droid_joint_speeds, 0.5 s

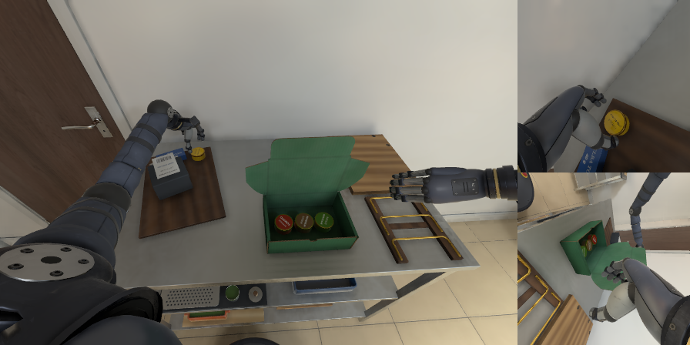R joints 60 47 -53 86 112 -69 -112, 595 -166 192, 55 37 -74, -56 83 0, 68, tips 15 5 124, 21 88 125, 4 88 125, -12 89 122, -28 91 109. L joints 37 46 -7 62 45 -66 -7, 624 556 81, 0 0 -100, -99 -15 0, 72, tips 15 -3 125, 23 -90 126, 6 -90 126, -10 -40 66, -21 -40 59. Torso joints 797. Base. Head 26 46. Camera 123 35 610, 63 30 -72, 43 -90 0

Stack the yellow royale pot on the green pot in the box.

[0.00, 0.00, 0.00, 0.00, 0.00, 0.00, 0.00, 0.29, 0.000, 0.000, 0.000, 0.000, 0.000, 0.000, 0.000, 0.000, 0.000, 0.000, 0.000, 0.000, 0.000, 0.000, 0.000, -0.05, -0.05, 0.00, -0.09, -0.01, 0.12, -0.05, 0.26, 0.000, 0.000, 0.000, 0.000, 0.000, 0.000, 0.000, 0.000, 0.000, 0.000, 0.000, 0.000, 0.000, 0.000, 0.000, 0.000, 0.000, 0.000, 0.000, 0.00, 0.00]
